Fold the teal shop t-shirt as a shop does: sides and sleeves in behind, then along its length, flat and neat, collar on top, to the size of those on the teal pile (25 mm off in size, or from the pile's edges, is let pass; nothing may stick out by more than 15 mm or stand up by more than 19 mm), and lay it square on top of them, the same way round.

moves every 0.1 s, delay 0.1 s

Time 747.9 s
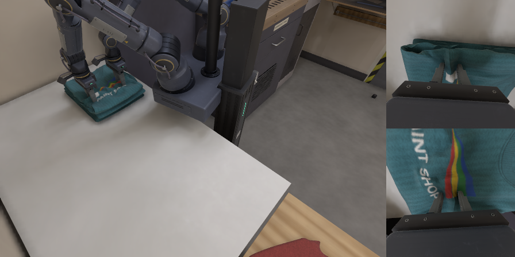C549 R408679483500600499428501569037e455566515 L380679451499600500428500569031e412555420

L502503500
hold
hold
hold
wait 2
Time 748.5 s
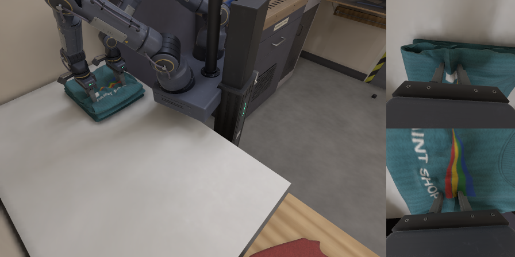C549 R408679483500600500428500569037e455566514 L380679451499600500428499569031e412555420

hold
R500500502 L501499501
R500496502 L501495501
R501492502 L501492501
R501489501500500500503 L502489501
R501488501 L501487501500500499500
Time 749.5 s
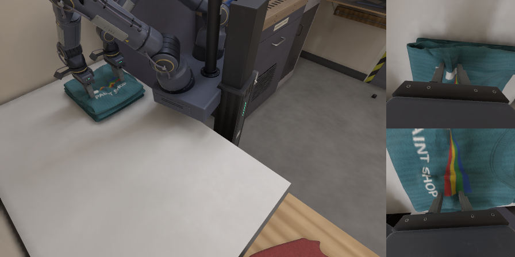C549 R407672484500600500428500569042e457562516 L380672452501600500428500569034e416552419

R490486514500500501508 L485486512500500500510
R486487519 L478487517
R485488523501500500508 L475488519500500500509
R483489525 L474490520
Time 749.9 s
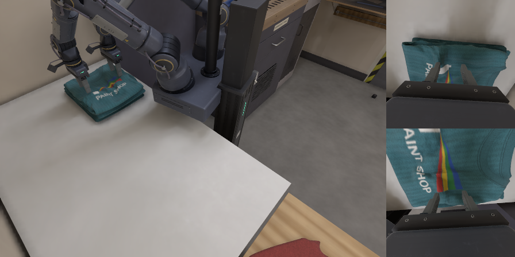C549 R403667489500600500428500569056e458561520 L373666456501600500428500569051e415552420

R483492524500500500506 L475493519500500501507
R484495522 L477495518
R486497521500500500506 L479496516500500500506
R487498520 L481497515
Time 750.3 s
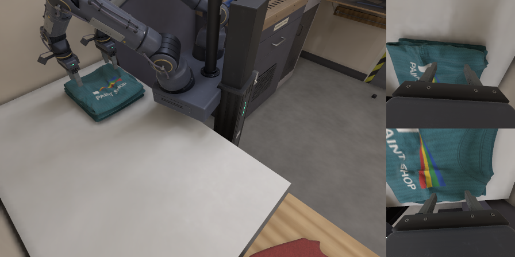C549 R395663500500600500428500569070e457563526 L362663465500600500428500569067e410556425

R487498519500500500504 L482498515500500501506
R486498519 L482498515
R487498518500500501505 L483498514500500500505
R488498518 L484498513
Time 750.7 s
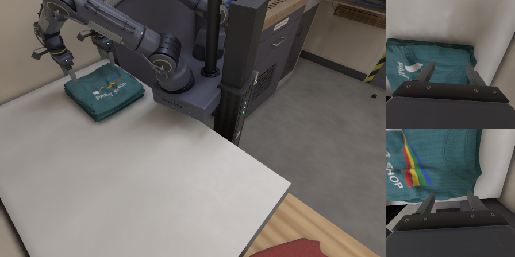C549 R389662508500600500427500569080e455567529 L354663471500600500428500569079e405561430

R489498517500500500503 L486499513500500500503
R489499515 L487499512
R490499514 L488499511500500501503
R492499512 L489498509
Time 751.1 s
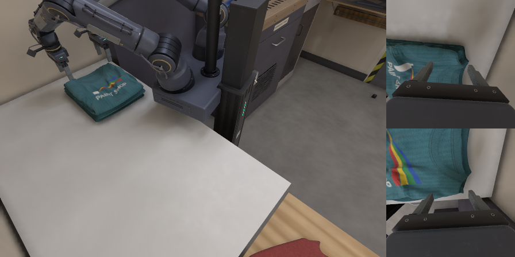C549 R383662515500600500428500569088e453570532 L347662477501600500428501569087e402567435

R494499511 L492499507
R497499507 L496499505
R499499502500500500503
hold
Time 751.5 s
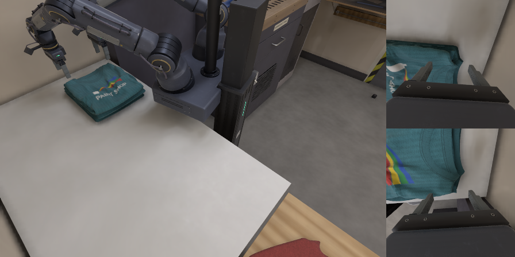C549 R380662520500600500428500569088e452573534 L343662480500600500428500569090e400570438

hold
hold
hold
R506502495 L507501496
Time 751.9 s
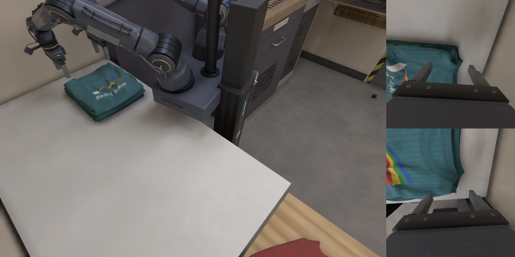C549 R380662519500600500428500569091e451574534 L343662480500600500428500569090e400570438

R511506489 L512504491
R515508485 L516505487500499500500
R516509484500500501500 L518506487
R516510485 L518507488
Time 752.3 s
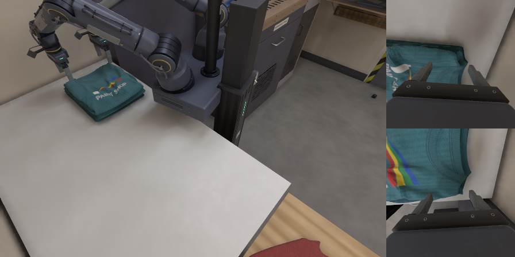C549 R384665514500600500428500569091e452572532 L347664476500600500427500569090e401567435

R515510485 L518509488
R514511487 L516509488499500500500
R512511489 L513509490
R509511492 L510509493
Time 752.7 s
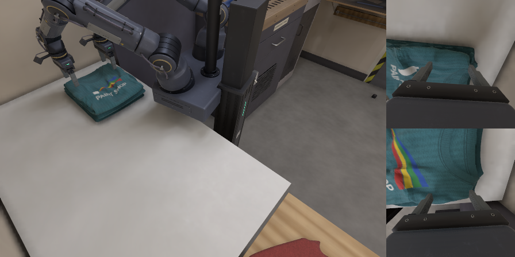C549 R390670508500600500428500569091e453569530 L354668471500600499427501569090e404564431

R507510494 L507509495
R505509496 L505508497
R504508498 L505508498
R503507499 L504507498
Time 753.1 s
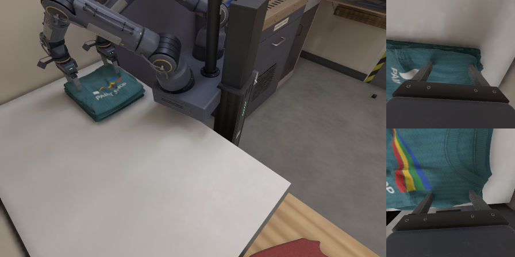C549 R392674506500600500428500569091e453570528 L356672469500600499427501569090e404564430

R502505500 L502505499
R502503500 L501503500
R501502501500500500497 L501502501
R501502501 L500502501
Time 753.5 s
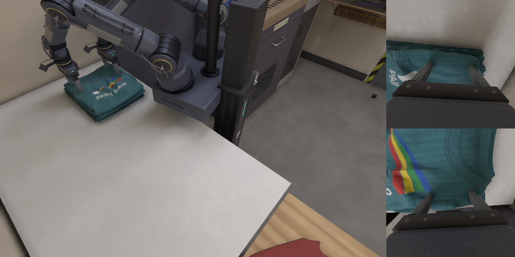C549 R392676505500600500428500569091e452571528 L357675468500600499427501568090e403565430

R500501501 L500502502
R500501501500500501509 L500502502
R500501502 L500502501
R500501502 L500502501
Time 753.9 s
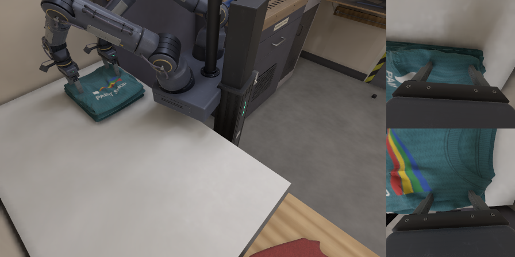C549 R392678506499600500428499569088e452572528 L356676469500600499427501568090e402566431

R500501502 L500501501
R500501501 L500501502
R499501502 L500501502
R499501502 L499501502
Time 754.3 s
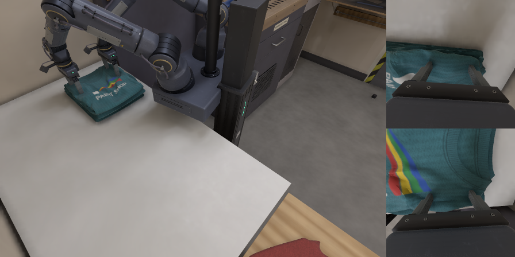C549 R391678506499600500428499569090e451572528 L356677469500600499427501569090e401567431

R499501502 L499501502
R499500502 L499502503
R499500503 L499502503
R498501503 L499501503
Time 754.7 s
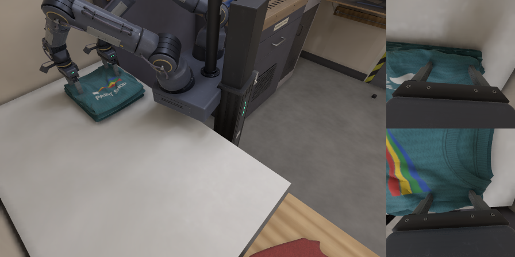C549 R390679507499600500428499569090e451573528 L355678470500600499427501568090e401568432

R498501503 L498500503
L499500502
hold
hold
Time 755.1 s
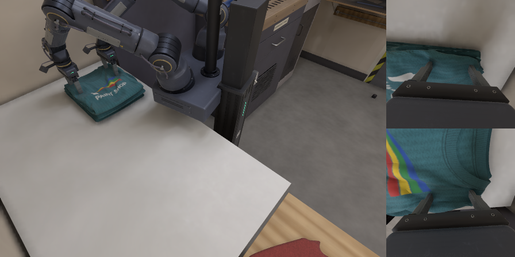C549 R390679508499600500428500569090e451574529 L354678471501600499427501568090e400569433

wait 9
R501495501 L501495501
R501489501 L501489501501500501500
R501485500501500499500 L501485500
R502482499 L501483500
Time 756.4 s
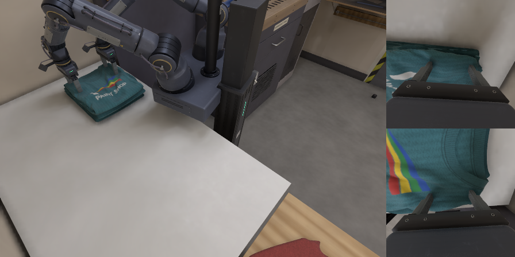C549 R390676508499600500428499569090e451573529 L354676471500600500427500569090e401568432

R501481499 L501482500
R501483500 L501483500500501500500
R501484502 L500484501
R500485504 L499485501
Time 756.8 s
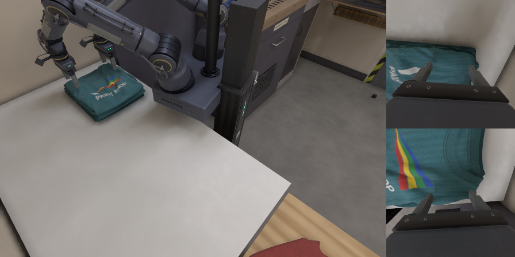C549 R389669508500600501428500569090e453570529 L354669471500600500428500569090e403564431

R499487506 L497487503
R498487507 L495488504
R498489508 L493489504
R498492509 L493491504
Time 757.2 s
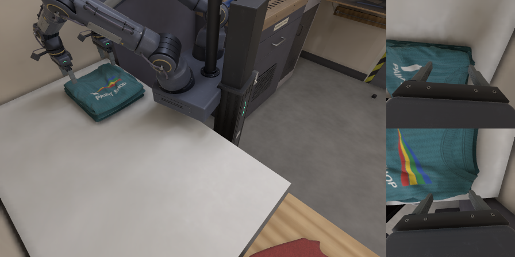C549 R388664511500600501428500569090e454567530 L352664472500600500428500569090e404563431

R498494509 L494494504
R499495507 L495496503
R500497504 L497497502
hold
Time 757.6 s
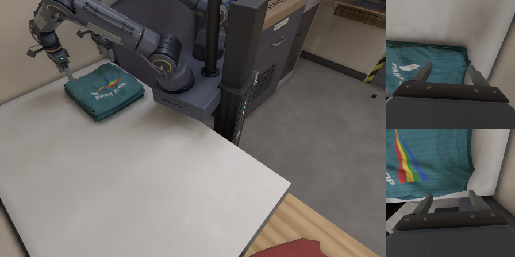C549 R387661514500600501428500569090e455567532 L349662473500600500428500569090e404564432

R501499501
hold
R502499500 L502499499
R505499497 L505499496
R508499494 L508499493
R511499491 L511499491
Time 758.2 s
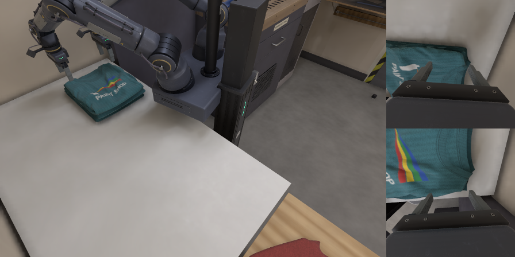C549 R388661513500600501428500569090e455566532 L349661473500600500428500569090e404563432

R513499490499500500500 L513499490
R514499489 L514498489
R515499488 L515499488
R516499487 L515499487
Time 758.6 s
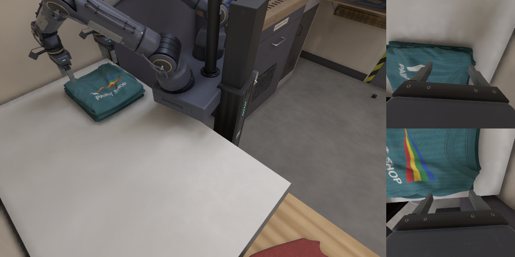C549 R392661509500600500428500569090e457563531 L354661468500600500428500569090e407560428

R515499487 L515499487
R514499488 L515499488
R513499490 L513499489
R512499491 L512499491
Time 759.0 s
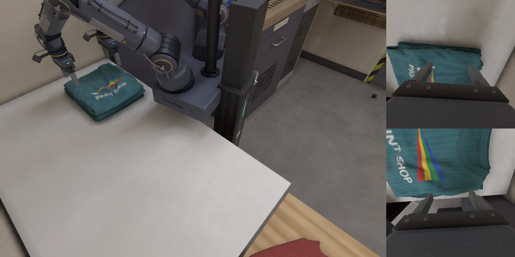C549 R398661503500600500428500569090e459560529 L360661463500600500428500569090e410556424

R510499493 L509498493
R507499496 L506499496
L503499499
hold
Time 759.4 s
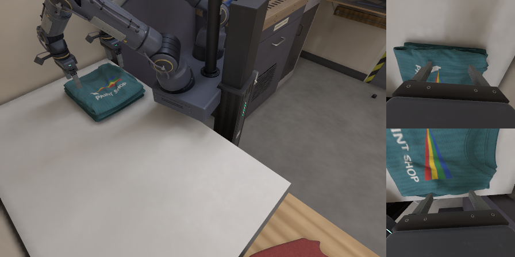C549 R402661500500600500428500569090e461558527 L363661459500600500428500569090e413554422

hold
R499502493 L508501500
R496504486 L514503500
R494506482 L517504500
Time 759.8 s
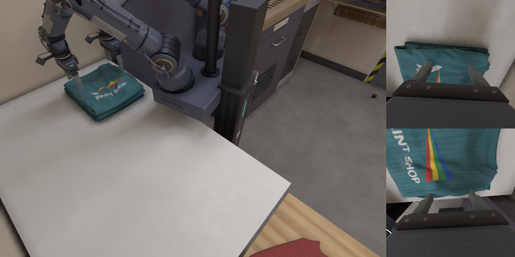C549 R401662498500600500428500569090e460558527 L365662459500600500428500569090e413554422

R494508481 L519506500
R494509483499500501500 L518507500
R496510485 L516508500500499500500
R498510489 L513509499
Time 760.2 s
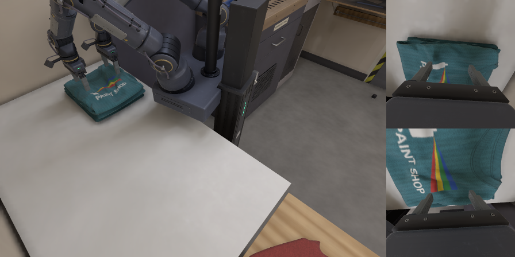C549 R398666491500600499428500569090e457563521 L372665459500600500428500569090e415552422

R500510493 L509510498
R502511497 L506510498
R502510499 L504509499
R502508500 L503508499
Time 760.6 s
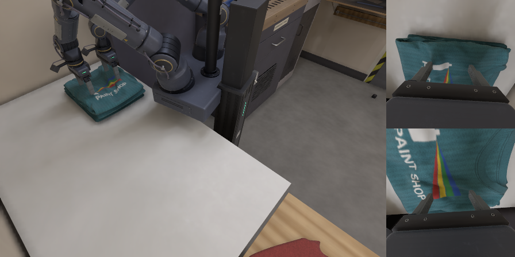C549 R398670488500600499427500569090e455566519 L375669458500600500427500569090e414552422

R502507500 L502507499
R501505500 L501506500
R501505501 L501505501
R501505501 L501505501
